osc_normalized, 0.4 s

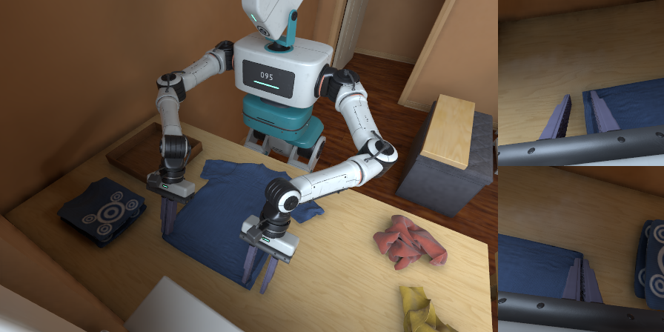R 684 -22 20, 43 6 -90, 14 -99 1, 4. L 676 280 22, 43 1 -90, 4 -100 1, 40. Base. Camera 894 400 690, -60 -38 -71, -53 85 0

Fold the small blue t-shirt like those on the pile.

[0.000, 0.000, 0.000, 0.000, 0.000, 0.000, 0.98, -0.015, 0.097, 0.078, 0.000, 0.000, 0.000, 0.37, 0.000, 0.000, 0.000]
